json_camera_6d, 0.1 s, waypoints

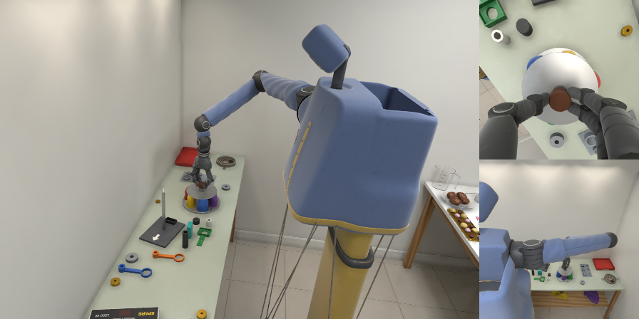R -212 138 2034, -8 89 45, -79 -34 52, 27, tips 0 -26 175, 15 23 177, -15 25 177. Base. Camera 1979, 8 -89 -46
{"arm": {"position": [-0.212, 0.138, 2.034], "rotation": [-0.614, 0.314, -0.725, -0.785, -0.337, 0.519], "gripper": 0.027, "thumb": [0.000, -0.026, 0.175], "index": [0.015, 0.023, 0.177], "middle": [-0.015, 0.025, 0.177]}, "base": [0.000, 0.000, 0.000]}

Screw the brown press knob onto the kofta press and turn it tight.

{"arm": {"position": [-0.212, 0.137, 2.035], "rotation": [-0.522, 0.349, -0.778, -0.849, -0.298, 0.436], "gripper": 0.015, "thumb": [0.000, -0.027, 0.175], "index": [0.015, 0.024, 0.177], "middle": [-0.015, 0.026, 0.177]}, "base": [0.000, 0.001, 0.000]}
